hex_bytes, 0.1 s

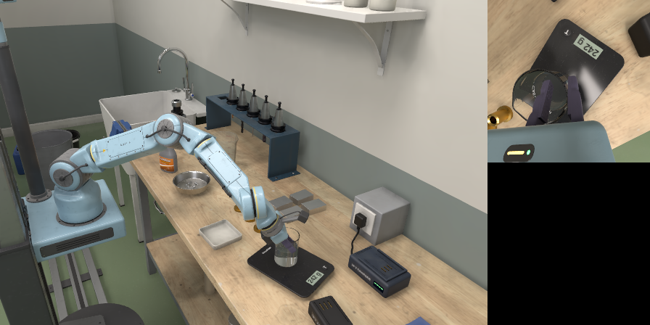R 152 719 864, 60 80 4, 7 0 -100, 25. Base. Camera 1693, 1 46 89, 100 -2 0

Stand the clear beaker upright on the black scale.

83C80079A7FD8197FF924800800800
